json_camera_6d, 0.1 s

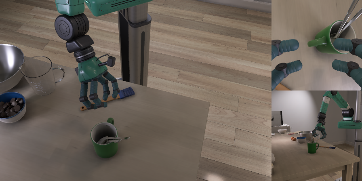R -92 42 789, 35 90 27, -38 40 -83, 47, tips 18 -32 131, 18 31 131, -18 31 131, -18 -31 131. Camera 763, 0 -63 -78
{"arm": {"position": [-0.092, 0.042, 0.789], "rotation": [0.856, -0.188, -0.481, -0.381, 0.400, -0.834], "gripper": 0.047, "thumb": [0.018, -0.032, 0.131], "index": [0.018, 0.031, 0.131], "middle": [-0.018, 0.031, 0.131], "ring": [-0.018, -0.031, 0.131]}}

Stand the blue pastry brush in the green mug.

{"arm": {"position": [-0.090, 0.023, 0.824], "rotation": [0.963, -0.118, -0.244, -0.174, 0.421, -0.890], "gripper": 0.046, "thumb": [0.018, -0.032, 0.131], "index": [0.018, 0.031, 0.131], "middle": [-0.018, 0.031, 0.131], "ring": [-0.018, -0.032, 0.131]}}
